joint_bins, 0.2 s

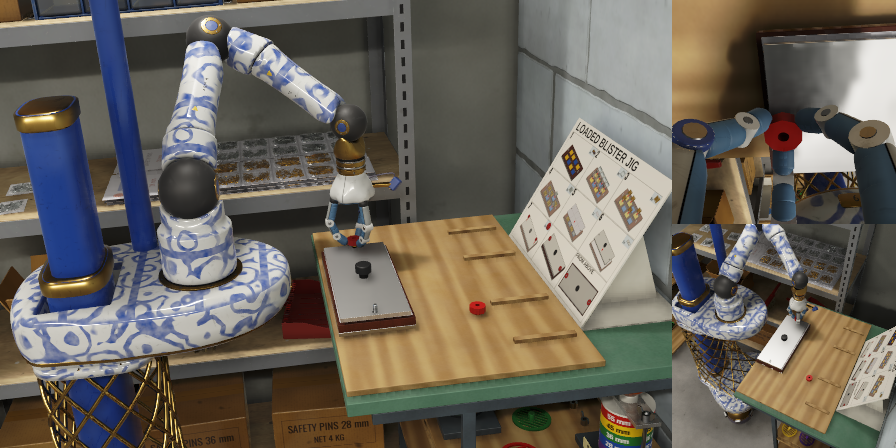R joints -84 47 -77 129 59 56 93, 375 136 70, -1 0 -100, -55 -84 0, 23, tips 0 -19 146, 16 9 146, -18 10 146. Torso joints 543. Base. Camera 195 -1430 766, 8 92 -39, 99 -12 -6

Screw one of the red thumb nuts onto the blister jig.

126 135 123 128 134 133 165 44 128 124 129 133 130 130 123 131 130 128 128 128 128
